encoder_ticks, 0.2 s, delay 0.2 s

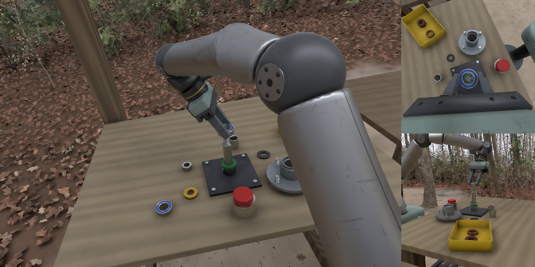R joints -9 33 17 72 -32 96 -48, 569 96 169, -12 -48 -87, -97 24 0, 43. Torso joints 403. Base. Camera -8 187 539, 84 -3 -54, -12 -98 -13
1940,2422,2245,2872,1683,3138,1503,43,403,0,0,2048

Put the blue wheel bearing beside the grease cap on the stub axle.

1940,2425,2244,2893,1684,3117,1515,26,403,0,0,2048
